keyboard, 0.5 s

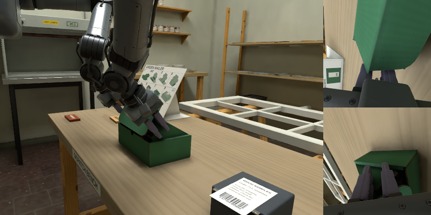R 3 223 689, 52 79 32, -71 61 -34, 20. L -127 224 902, 52 79 32, -64 61 -46, 20. Camera 339, 0 22 98, 100 -2 0

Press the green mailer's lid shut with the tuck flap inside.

R> d30 r7 s67 q3 l4 z10 L> a5 r65 w21 k11 e2 j20 z42
